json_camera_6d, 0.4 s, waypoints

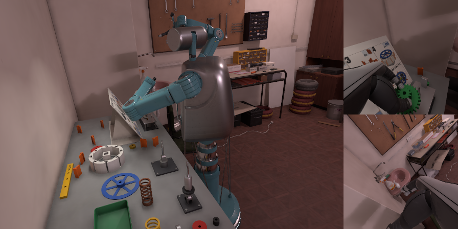R -59 -563 1538, -86 28 42, 44 0 90, 96, tips 15 -12 123, 21 106 124, 4 106 125. L -199 -97 1461, 20 56 80, 96 4 -27, 15, tips 15 -24 124, 15 -64 125, 7 -44 63. Base. Camera 624, -7 -92 -38
{"right": {"position": [-0.059, -0.563, 1.538], "rotation": [-0.253, -0.959, 0.128, 0.440, 0.004, 0.898], "gripper": 0.096, "thumb": [0.015, -0.012, 0.123], "index": [0.021, 0.106, 0.124], "middle": [0.004, 0.106, 0.125]}, "left": {"position": [-0.199, -0.097, 1.461], "rotation": [0.181, -0.825, 0.535, 0.963, 0.037, -0.268], "gripper": 0.015, "thumb": [0.015, -0.024, 0.124], "index": [0.015, -0.064, 0.125], "middle": [0.007, -0.044, 0.063]}, "base": [0.000, 0.000, 0.000]}

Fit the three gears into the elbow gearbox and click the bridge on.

{"right": {"position": [-0.059, -0.563, 1.537], "rotation": [-0.253, -0.959, 0.128, 0.439, 0.004, 0.899], "gripper": 0.096, "thumb": [0.015, -0.012, 0.123], "index": [0.021, 0.106, 0.124], "middle": [0.004, 0.106, 0.125]}, "left": {"position": [-0.195, -0.081, 1.483], "rotation": [0.146, -0.826, 0.544, 0.973, 0.021, -0.229], "gripper": 0.001, "thumb": [0.016, -0.039, 0.120], "index": [0.017, -0.050, 0.121], "middle": [0.007, -0.044, 0.063]}, "base": [0.000, 0.000, 0.000]}
